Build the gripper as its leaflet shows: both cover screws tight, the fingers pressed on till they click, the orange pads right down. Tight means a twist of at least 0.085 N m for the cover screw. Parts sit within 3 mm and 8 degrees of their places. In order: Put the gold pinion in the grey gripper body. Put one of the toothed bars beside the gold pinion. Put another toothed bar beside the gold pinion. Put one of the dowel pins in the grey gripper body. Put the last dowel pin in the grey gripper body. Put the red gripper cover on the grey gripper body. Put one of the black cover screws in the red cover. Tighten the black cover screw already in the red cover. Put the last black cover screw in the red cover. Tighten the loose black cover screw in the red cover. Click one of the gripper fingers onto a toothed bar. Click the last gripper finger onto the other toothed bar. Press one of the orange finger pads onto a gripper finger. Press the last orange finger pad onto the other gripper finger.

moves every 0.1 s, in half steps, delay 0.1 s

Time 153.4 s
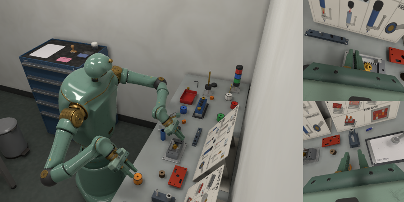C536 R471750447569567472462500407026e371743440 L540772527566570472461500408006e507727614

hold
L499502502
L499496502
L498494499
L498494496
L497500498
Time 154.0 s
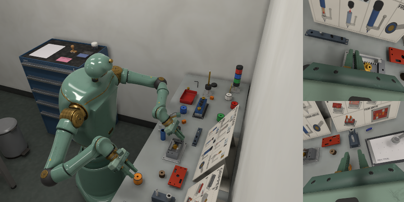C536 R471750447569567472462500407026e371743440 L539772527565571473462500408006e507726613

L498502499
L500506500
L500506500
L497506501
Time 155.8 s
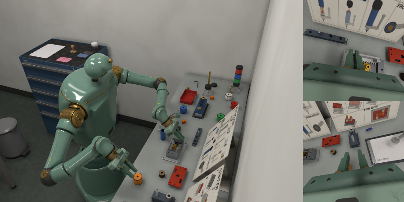C536 R471750447569567472462500407026e371743440 L539772526566570473461500408006e507727613

L500502507
L499502506
L495502504
L497502501
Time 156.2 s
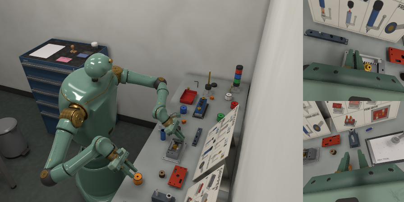C536 R471750447569567472462500407026e371743440 L540772527566570473461500408006e507727614

L498502499
L499506497
L499508497
hold
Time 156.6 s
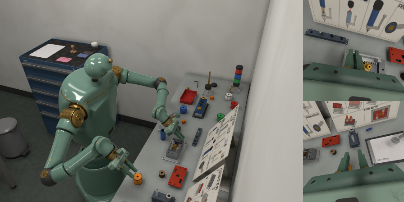C536 R471750447569567472462500407026e371743440 L539772527566570473462500408006e507727613

hold
L498502499
L498496499
L498486499
L499474502
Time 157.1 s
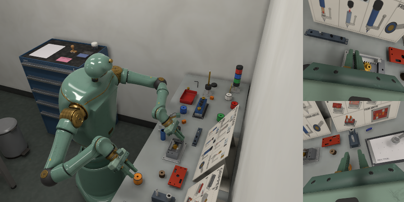C536 R471750447569567472462500407026e371743440 L539772526566571473462500408006e507727613

L496470502
L492474505
L483482508
L474490512
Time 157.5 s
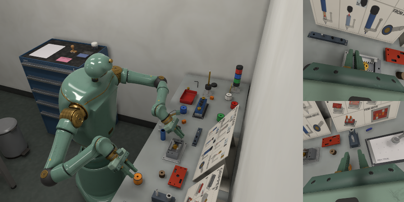C536 R471750447569567472462500407026e371743440 L538767527565571473461500408006e507724614

L467496515
L465498516
L471500513
L480500509502500501500
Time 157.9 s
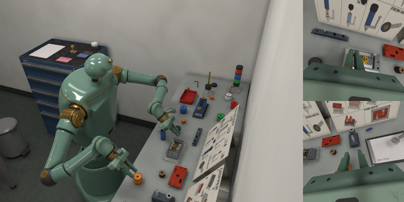C536 R471750447569567472462500407026e371743440 L531765530566570472461500408006e508724616

L490500505
L495500504
hold
hold
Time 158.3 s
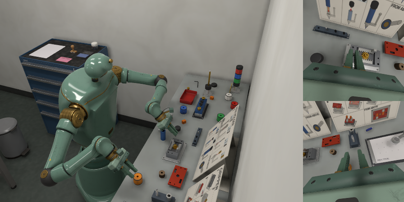C536 R471750447569567472462500407026e371743440 L529766531565571473461500408006e508724616

hold
L507500497
L514502492
L523506489
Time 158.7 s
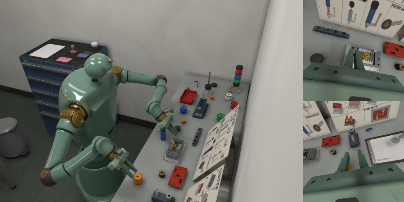C536 R471750447569567472462500407026e371743440 L531766530565571473462500408006e508724616

L532508487
L532508487
L529510487
L520512491498500499500
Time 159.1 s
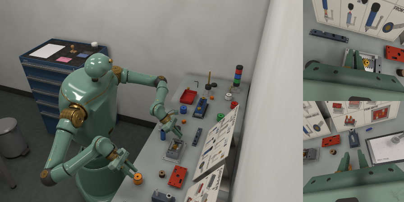C536 R471750447569567472462500407026e371743440 L538768527565571473462501408006e507725614

L509516496
L503516499
L500514500
L500512500
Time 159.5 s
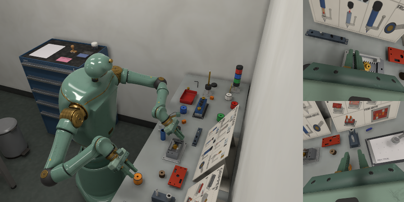C536 R471750447569567472462500407026e371743440 L539771527565571473462500408006e507726613

L499510502
L499510502
L499512502
hold
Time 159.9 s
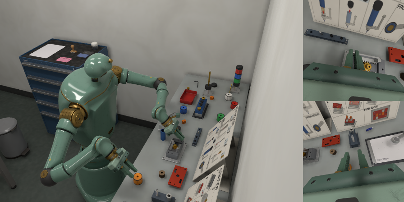C536 R471750447569567472462500407026e371743440 L539772526566570472461500408006e507727614

hold
L499504502
L499496502
L499494502
L502494501
L502498501
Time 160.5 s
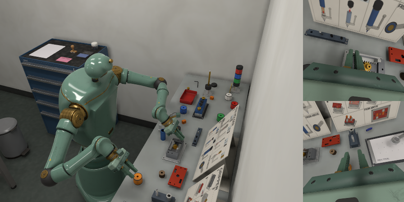C536 R471750447569567472462500407026e371743440 L539772527565571473461500408006e507727614

L500502500
L499506502
L499506502
L499506502
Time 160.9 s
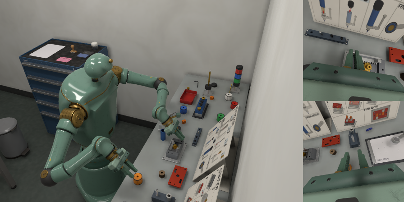C536 R471750447569567472462500407026e371743440 L539772527565571473461500408006e507727614

L499508502
hold
hold
L499500502
L499494502
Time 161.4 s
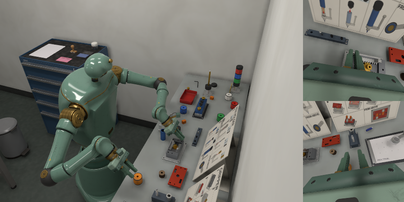C536 R471750447569567472462500407026e371743440 L539772527566570472461500408006e507727614

L498494499
L498496496
hold
L498502499
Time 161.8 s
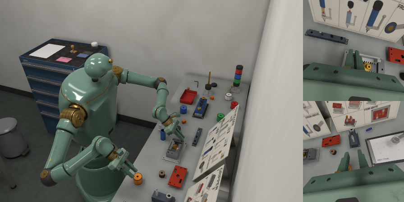C536 R471750447569567472462500407026e371743440 L539772526565571473462500408006e507727613

L500506500
L500506500
L499506502
L499508502
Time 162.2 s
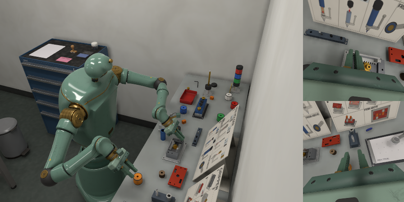C536 R471750447569567472462500407026e371743440 L539772526566570473462500408006e507727613

hold
hold
L499500502
L497494501
L496494502
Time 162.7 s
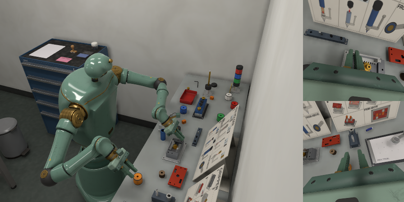C536 R471750447569567472462500407026e371743440 L539772526566570473461500408006e507727613

L495496504
hold
L499502502
L499506502
